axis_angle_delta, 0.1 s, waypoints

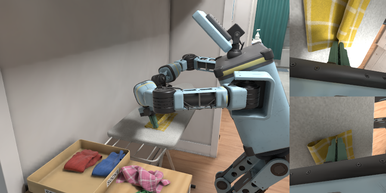R 442 -110 899, -38 6 -92, -92 12 38, 2. L 472 123 898, -36 5 -93, -92 14 36, 2. Base. Camera 181 1243 1466, 28 -90 -33, -95 -30 -1

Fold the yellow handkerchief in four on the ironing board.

right position: 0.6 0.0 -0.2; rotation: -0.13 -0.99 0.00 10.5; gripper: 0.3
left position: 0.5 -0.1 -0.2; rotation: -0.13 -0.99 -0.01 10.1; gripper: 0.4
base: 0.0 0.0 0.0
